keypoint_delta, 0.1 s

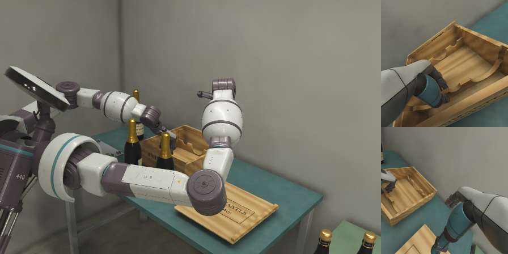R 172 614 1457, 0 100 0, 40 0 91, 119, tips 21 -14 152, 30 130 154, 6 130 155. L -90 859 1688, -7 100 -7, -66 -10 -75, 9, tips 22 -43 154, 29 -72 155, 6 -73 154. Base. Camera 930, 2 38 92, 100 -4 0

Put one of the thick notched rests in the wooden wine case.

R500500500 L498513500507501508495499494t500493498i500505498m500503498 B500500500
